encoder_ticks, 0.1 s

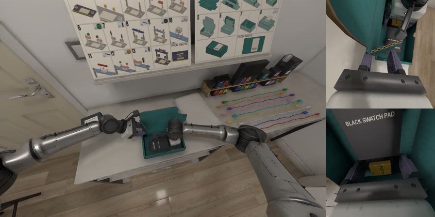R joints 54 35 -78 109 59 -90 -19, 441 -129 15, 0 0 -100, 100 -1 0, 86. L joints 84 36 -105 101 112 -34 -44, 507 37 122, -1 -71 -71, -100 1 0, 38. Torso joints 392. Base. Head -14 54. Camera 231 -18 672, 57 -14 -81, -24 -97 0
2661,2449,1159,3284,2725,1028,1828,86,2998,2461,855,3196,3319,1658,1552,38,392,0,0,2048,1890,2663

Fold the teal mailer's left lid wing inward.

2654,2448,1153,3279,2715,1038,1824,87,3005,2448,851,3188,3322,1660,1559,25,390,0,0,2048,1890,2663
